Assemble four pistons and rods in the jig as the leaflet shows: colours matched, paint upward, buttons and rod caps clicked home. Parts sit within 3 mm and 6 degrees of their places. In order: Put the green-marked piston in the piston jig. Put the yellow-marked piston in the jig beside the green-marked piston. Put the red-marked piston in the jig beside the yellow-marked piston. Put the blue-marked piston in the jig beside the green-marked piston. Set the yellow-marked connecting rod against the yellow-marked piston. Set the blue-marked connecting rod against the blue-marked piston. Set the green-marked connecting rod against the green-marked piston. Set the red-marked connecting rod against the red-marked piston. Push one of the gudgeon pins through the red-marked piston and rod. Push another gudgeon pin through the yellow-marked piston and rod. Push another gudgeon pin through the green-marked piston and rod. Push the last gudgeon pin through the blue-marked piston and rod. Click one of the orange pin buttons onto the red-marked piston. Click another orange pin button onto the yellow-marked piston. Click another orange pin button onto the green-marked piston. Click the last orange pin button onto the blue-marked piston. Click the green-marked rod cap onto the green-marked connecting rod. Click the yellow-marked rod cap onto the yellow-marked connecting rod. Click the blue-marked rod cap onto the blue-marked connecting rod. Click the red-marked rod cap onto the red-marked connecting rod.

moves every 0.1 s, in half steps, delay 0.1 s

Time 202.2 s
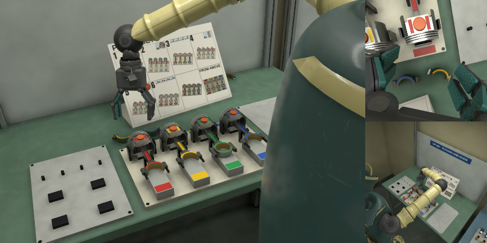C532 R453642494498597477401501513092e565542497

R456562521504510501500e452544489
R481558509e474536496
R495542503e489522498
R500522500e498510500
Re502504501
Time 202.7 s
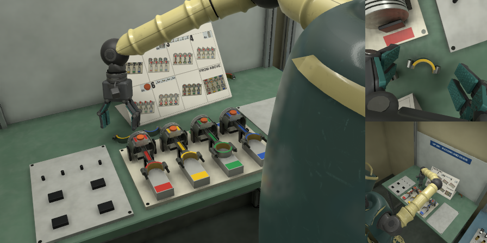C532 R442654499496598480402500521092e553551494

hold
hold
R501512498502498500500
R499524494502494500500
R498536490500492500500
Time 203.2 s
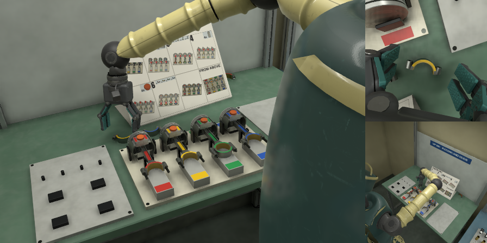C532 R442656499496598481402500520092e553552494

R498538492
R501532494
R499520496
R499508496
hold
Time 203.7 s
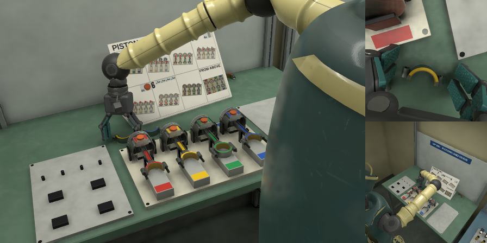C532 R441665497497598480401500517092e551556494

hold
R500500500502500500460
R500500500502500500460
R500500498500500500460
R500500500500500500490
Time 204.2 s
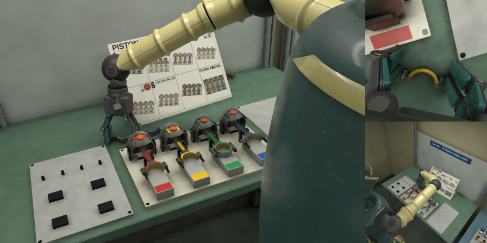C532 R441665497497598481401500517075e550556494

R500500500500500500490
R500500500500500500490
hold
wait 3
R500482498
R500462498e509482502
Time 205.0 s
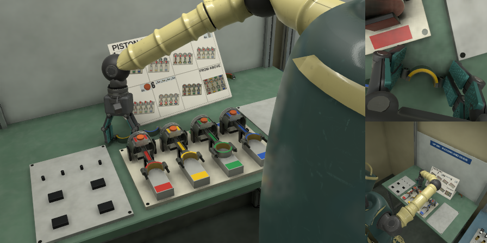C532 R441665497497598481401500517075e551556494

R500430500e515466503
R503410497500498500500e521452501
R517404486500494500500e531440503
R537416466500490498500
R557442447498486499500
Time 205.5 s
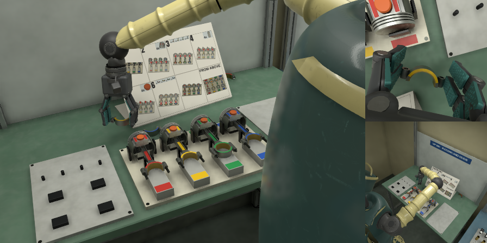C532 R444645495497598482401499514075e556545494

R575470433498480499500e563462514
R583492427498478500500
R585498426498478499500
R587500424498476499500e556476509
R585500424500476498500e553480508
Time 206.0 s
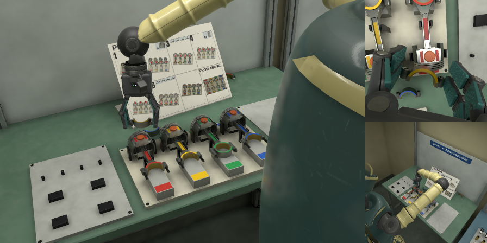C532 R464639477500598481400499496075e572533497

R585500424500478498500e551482506
R585502424498478499500e548482505
R585502424498478499500e546484503
R587502424500478498500e544486502
R585506424500478498500e537488501
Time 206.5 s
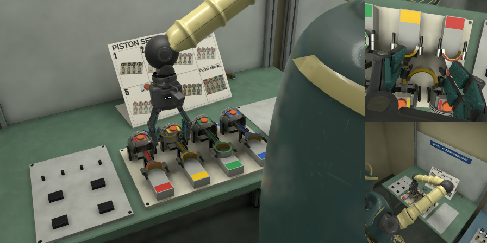C532 R487639457504598482403499475075e585528498

R579516428498478499500e527494502
R559544447498484499500e505514505
R536566469500490498500e488530509
R515562486e481534509
R503544495
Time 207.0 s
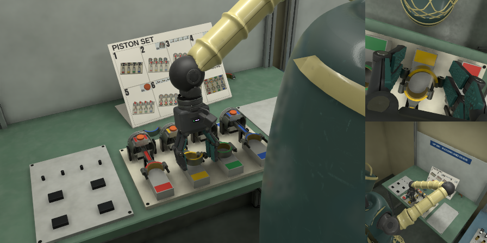C532 R502650443507598482408500461075e590529499

R501520498
hold
hold
hold
R498500500
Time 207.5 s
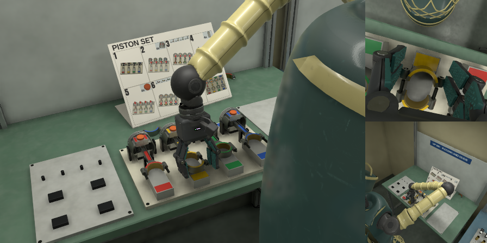C532 R503654442507598482408500461075e588532500

R498504500
R499506502
R499506504
R497504507
R498502509
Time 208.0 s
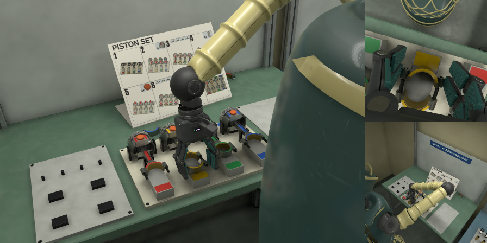C532 R502655443507598482408500462075e587533500

R496500509500498500500
R496500509
R494500510
R494500510
R494500510
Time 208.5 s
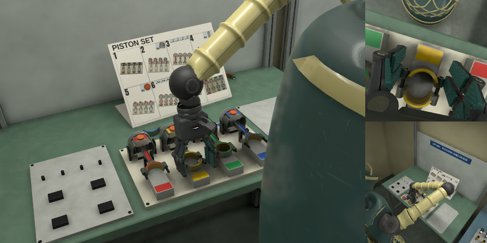C532 R501655446507598482408500461075e588533500

R496500509
R496500509
R494500510
R494500510
R494500510
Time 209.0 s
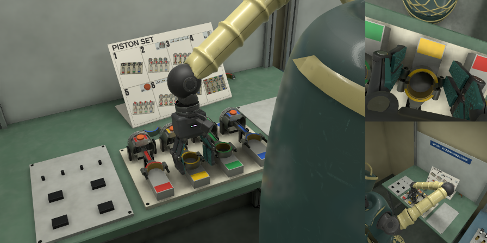C532 R500655449507598482408500461075e588534500

R496500511
R496500511
R495500512e505508503
R493500512e505506503
R495500512502500501500
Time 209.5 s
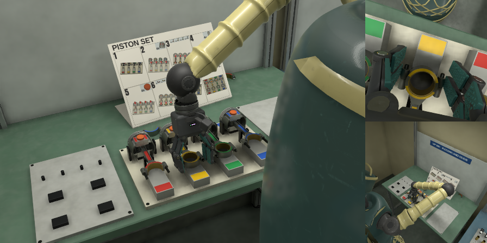C532 R500655450508598481408500461075e589535501

hold
hold
R497500505
R498500500
hold
R500500500502500500513
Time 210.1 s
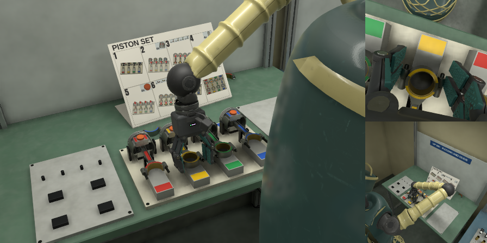C532 R500655450507598482408499461075e589535501

hold
hold
R500500498
R500500498
hold
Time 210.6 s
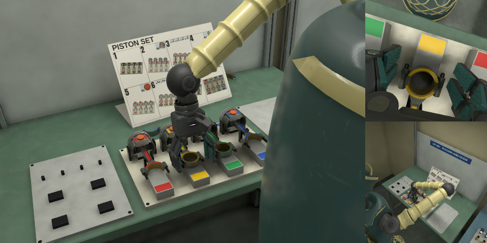C532 R500655450507598482408500461088e589535501

hold
R500484500
R499466502500500500504
R491446513
R480438529502502501500e519472493
R464452556505502503500e509482496
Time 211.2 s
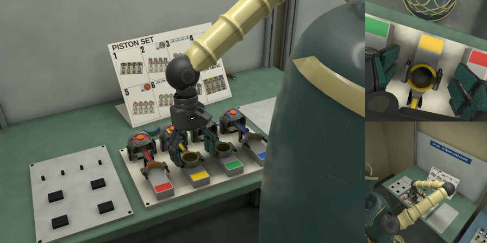C532 R499649451507598482408500461092e590530500

R451472579507502503500e491492496
R443488590509502502500e481502498
R443498590509502504500e477508499
R445500589511504504500e475510500
R445500589511504504500e471510499
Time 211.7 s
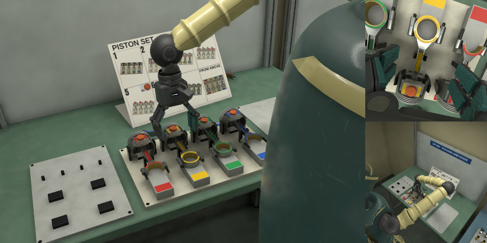C532 R487641471504599488407500463092e589529499

R443502590511502504500e467512498
R441504590509502504500e465514498
R443512588509504504500e463520499
R448524582511504504500e461526499
R462548558509502504500
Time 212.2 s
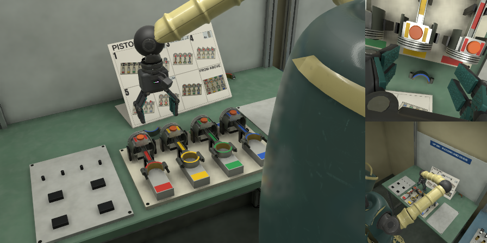C532 R472642496502600496406500466092e579533499

R478564536
R491560514
R497540505
R500520498502500501500
hold
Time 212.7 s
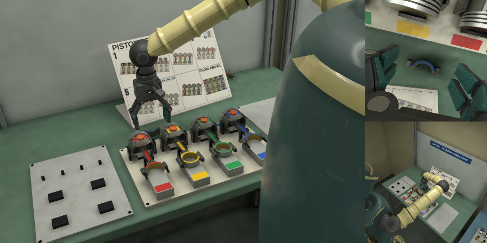C532 R466655505500600499406500467092e572542499

hold
hold
R500512500e500510502
R500526500e497520503
R500538502e492522502
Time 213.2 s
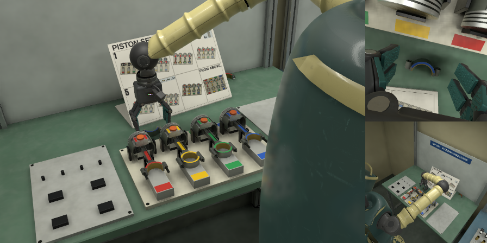C532 R466657505500600500406500467092e572542499

R500540502e492522502
R500532500502500500500e492520502
R500522498
hold
hold
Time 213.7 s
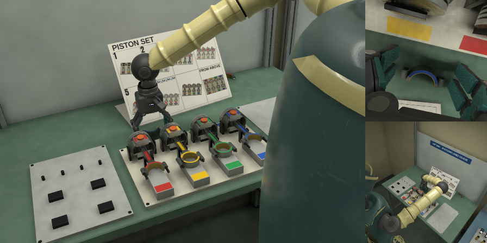C532 R466666505500600500406500467092e570548500

hold
R500500500500500500460
R500500500500500500460
R500500500500500500460
R500500500500500500490
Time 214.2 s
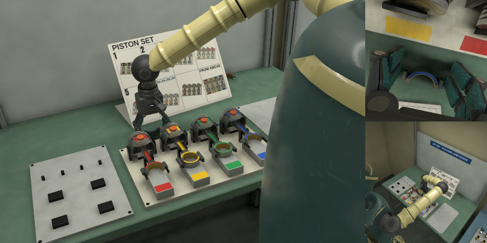C532 R466666505500600500406500467075e570548500

R500500500500500500490
R500500498500500500490
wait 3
R500500500
hold
hold
R500484500
R500466500
R500438500
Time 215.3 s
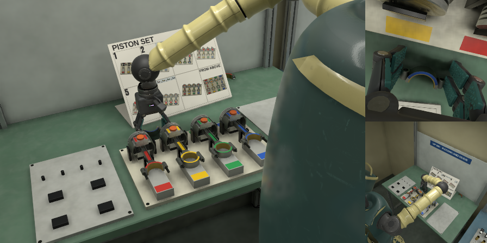C532 R466665505500600500406500467075e570547500

R501418498e522458497
R511404493e534452498
R527410485
R553434473500498500500
R577462461
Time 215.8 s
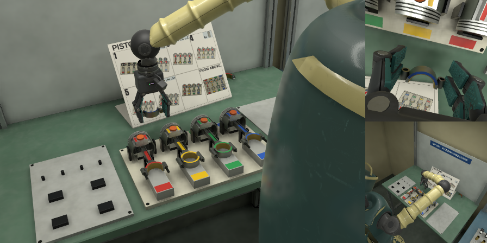C532 R469645504500600501406500467075e578535499

R592484455498498499500e583474505
R596494455498498499500e586484506
R596500453e583484503
R595500451e580484499
R593500451500498498500e580488498
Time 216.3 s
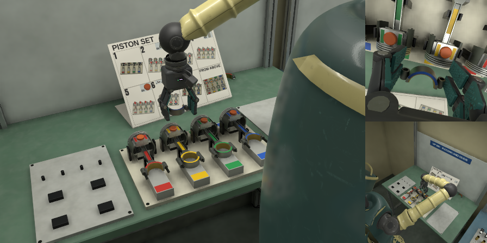C532 R492640492499600501406500465075e599527499

R596500453e581490495
R596500453498498499500e584492492
R596500453498498499500e584496490
R596500453500498498500e584498488
R594500453500498498500e585502486
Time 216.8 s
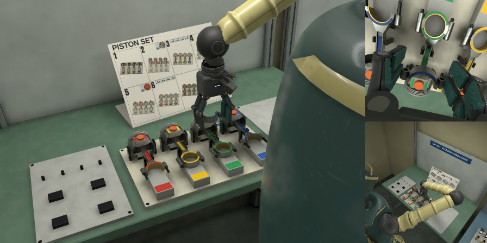C532 R518640479499600500407499463075e622524497

R595502451e588506483
R596504453500498498500e590512481
R594510453e590518481
R588522454500498498500e580526483
R559548470e540532497
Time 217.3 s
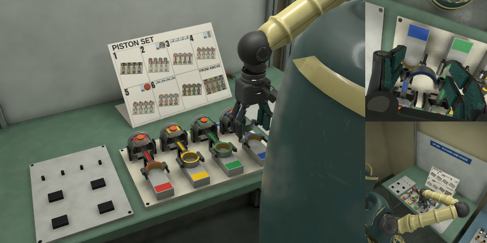C532 R543641467499600501408500462075e646527492

R527568485e496534511
R507562494e483528516
R501540498
R501518498
hold
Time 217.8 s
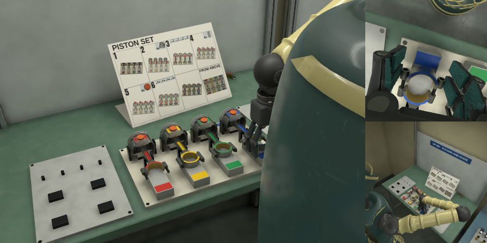C532 R551654462500600500408501461075e649534494

hold
hold
hold
hold
R500500500
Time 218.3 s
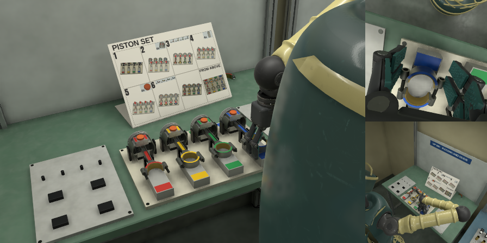C532 R551655462500600500408500461075e649535494

R499504502500498500500
R497506505
R496504507
R496502507
R496500509
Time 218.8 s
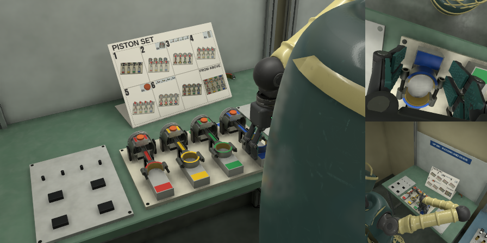C532 R551656464500600500408500460075e648535495

R496498509
R494498510
R494498510
R494498510
R494498510
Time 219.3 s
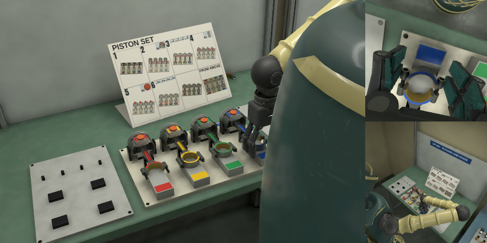C532 R550656466500600500408500460075e647535495

R494498510
R496498509
R496498509
R496498509
R494498508
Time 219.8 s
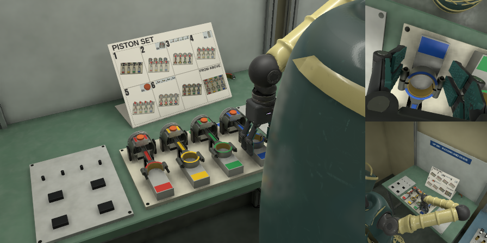C532 R549656469500600500408500460075e647534495

R494498508e502504501
R495498512
R495498514
hold
hold
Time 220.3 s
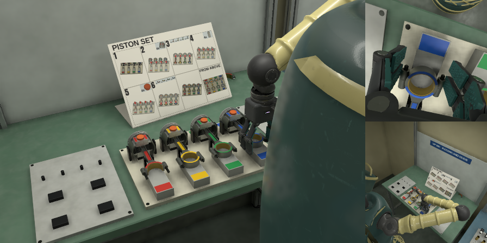C532 R548656470501600499408500460075e646535495

R497498505
R498498500
R500498500
R500498500502500501513
hold
hold
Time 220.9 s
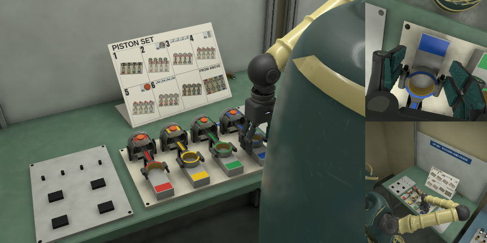C532 R548656470500600500408500460081e647535495

hold
hold
hold
R500484498
R498462500
R499436506500504500500e528474481
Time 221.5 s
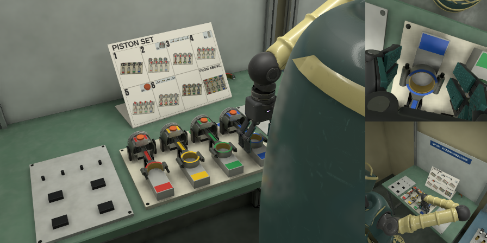C532 R548654470500600501408500460088e647534494

R502422518500514498503e538474477
R507438548500534498500e544490479
R510464578498554500500e541500482
R512490594498564500500e530508489
R511502596500566498500e518510496
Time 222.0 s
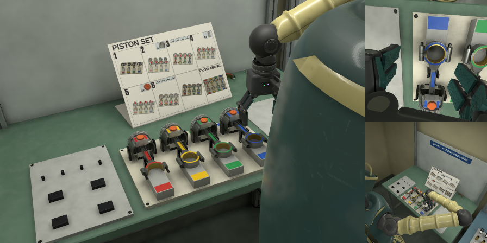C532 R550640482500600500401499489091e657530489

R510508594500566498500
R512508594500566500500
R512508594500566500500
R512508594500564500500e501510504
R512508594502564500500e497510505
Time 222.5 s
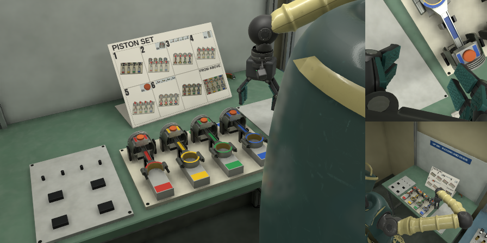C532 R553642508500600498413501549091e660532488

R512510592502564500500e493508506
R512508592502564500500
R512506594502564501500
R512508592502564501500
R512510592500564502500e478506511
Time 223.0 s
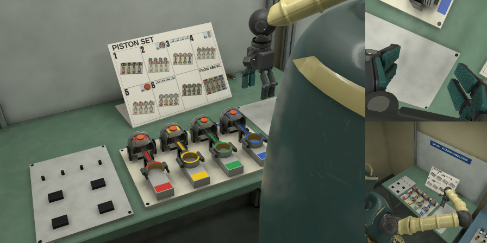C532 R557644533498600499456500590091e658534490

R512508592500564500500e475510514
R512508594502566500500e471510515
R510508594502566501500
R510508592502564501500
R512506592504564499500
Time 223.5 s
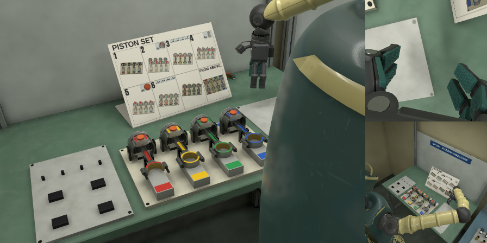C532 R560647559497600499516501599091e650536494

R512508592504564499500e457512516
R507508589502564501500e451518520
R500508586502564501500e445518519
R488506581504564499500e435516520
R474508574504564499500
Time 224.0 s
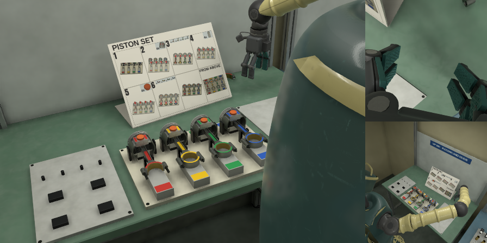C532 R562649583497600502570501572091e637539499

R456506566504564501500
R442508559504564501500
R430512550502562500500
R427518540502556500500e400538511
R443522528504540499500e430538506
